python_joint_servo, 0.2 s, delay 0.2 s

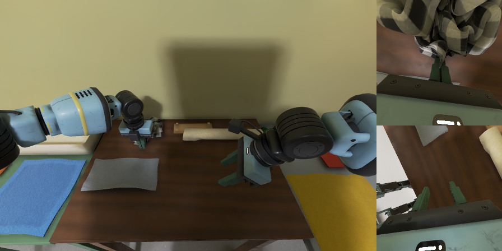R joints 122 51 -102 132 86 -52 5, 394 -100 956, 12 48 -87, 97 -24 -1, 50. L joints 108 30 -100 77 87 -76 46, 581 190 834, 0 0 -100, -3 -100 0, 2. Torso joints 425. Base. Head 0 45. Camera 186 0 1337, 71 0 -70, 0 -100 0
right.servo_j([2.124, 0.898, -1.786, 2.303, 1.508, -0.916, 0.090])
right.gripper.move(0.050)
left.servo_j([1.883, 0.515, -1.737, 1.340, 1.517, -1.332, 0.805])
left.gripper.move(0.002)
torso.move(0.425)
base.move(0.000, 0.000, 0.000)
head.move(0.000, 0.779)

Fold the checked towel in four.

right.servo_j([2.115, 0.914, -1.786, 2.309, 1.493, -0.897, 0.092])
right.gripper.move(0.064)
left.servo_j([1.951, 0.535, -1.724, 1.381, 1.554, -1.373, 0.759])
torso.move(0.426)
